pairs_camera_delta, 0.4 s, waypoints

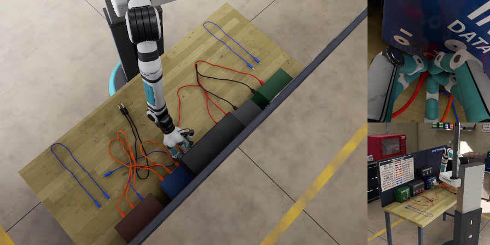R 6 144 1315, 46 75 48, -87 50 5, 13, tips 0 -13 141, 9 -3 140, 7 10 141, -5 17 144, -15 -11 144. Base. Camera 1351, 4 -31 -95

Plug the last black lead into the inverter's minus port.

position x=-21 y=-31 z=-21 grip=+30 thumb thumb_x=+0 thumb_y=-17 thumb_z=+5 index index_x=+18 index_y=-6 index_z=+6 middle middle_x=+10 middle_y=+14 middle_z=+5 ring ring_x=-12 ring_y=+8 ring_z=+3 little little_x=-15 little_y=+0 little_z=+2 | base forward=+0 left=+0 turn_left=+0.0
